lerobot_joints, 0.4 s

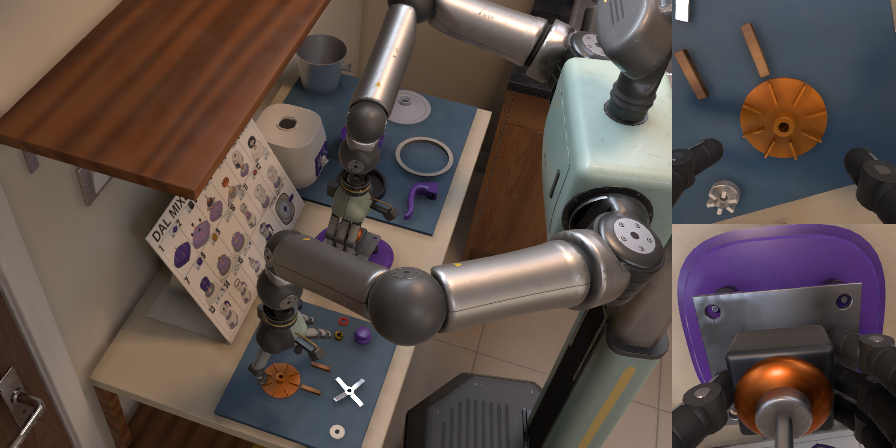R joints 103 18 -115 106 -67 5 105, 478 -60 110, 1 0 -100, 31 95 0, 51, tips 0 -35 145, 23 34 147, 0 34 147, -23 34 147. L joints 104 34 -127 91 -60 11 20, 570 248 78, 0 0 -100, 59 81 0, 75, tips 0 47 145, 23 -102 129, 0 -46 147, -23 -102 129. Torso joints 812. Base. Camera 427 989 1291, 5 -67 -74, -99 -13 5
{"right_j1.pos": 102.9, "right_j2.pos": 17.8, "right_j3.pos": -115.0, "right_j4.pos": 106.2, "right_j5.pos": -66.6, "right_j6.pos": 5.0, "right_j7.pos": 105.1, "right_grip.pos": 41, "right_thumb_x.pos": 0.0, "right_thumb_y.pos": -35.4, "right_thumb_z.pos": 144.7, "right_index_x.pos": 23.0, "right_index_y.pos": 33.7, "right_index_z.pos": 146.5, "right_middle_x.pos": 0.0, "right_middle_y.pos": 33.7, "right_middle_z.pos": 146.7, "right_ring_x.pos": -23.0, "right_ring_y.pos": 33.7, "right_ring_z.pos": 146.8, "left_j1.pos": 103.8, "left_j2.pos": 34.1, "left_j3.pos": -127.3, "left_j4.pos": 91.0, "left_j5.pos": -60.0, "left_j6.pos": 10.6, "left_j7.pos": 20.0, "left_grip.pos": 60, "left_thumb_x.pos": 0.0, "left_thumb_y.pos": 47.2, "left_thumb_z.pos": 144.9, "left_index_x.pos": 23.0, "left_index_y.pos": -102.5, "left_index_z.pos": 129.1, "left_middle_x.pos": 0.0, "left_middle_y.pos": -45.6, "left_middle_z.pos": 146.7, "left_ring_x.pos": -23.0, "left_ring_y.pos": -102.1, "left_ring_z.pos": 129.2, "t1.pos": 812.0, "forward.pos": 0.0, "left.pos": 0.0, "turn_left.pos": 0.0}

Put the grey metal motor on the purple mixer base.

{"right_j1.pos": 102.0, "right_j2.pos": 17.5, "right_j3.pos": -115.3, "right_j4.pos": 105.8, "right_j5.pos": -66.2, "right_j6.pos": 4.2, "right_j7.pos": 104.9, "right_grip.pos": 29, "right_thumb_x.pos": 0.0, "right_thumb_y.pos": 0.8, "right_thumb_z.pos": 130.7, "right_index_x.pos": 23.0, "right_index_y.pos": 13.3, "right_index_z.pos": 141.6, "right_middle_x.pos": 0.0, "right_middle_y.pos": 11.7, "right_middle_z.pos": 141.5, "right_ring_x.pos": -23.0, "right_ring_y.pos": 11.7, "right_ring_z.pos": 141.5, "left_j1.pos": 103.8, "left_j2.pos": 34.1, "left_j3.pos": -127.3, "left_j4.pos": 91.1, "left_j5.pos": -60.0, "left_j6.pos": 10.5, "left_j7.pos": 20.0, "left_grip.pos": 60, "left_thumb_x.pos": 0.0, "left_thumb_y.pos": 47.6, "left_thumb_z.pos": 144.9, "left_index_x.pos": 23.0, "left_index_y.pos": -102.8, "left_index_z.pos": 128.8, "left_middle_x.pos": 0.0, "left_middle_y.pos": -46.5, "left_middle_z.pos": 146.7, "left_ring_x.pos": -23.0, "left_ring_y.pos": -102.3, "left_ring_z.pos": 128.6, "t1.pos": 812.4, "forward.pos": 0.0, "left.pos": 0.0, "turn_left.pos": 0.0}
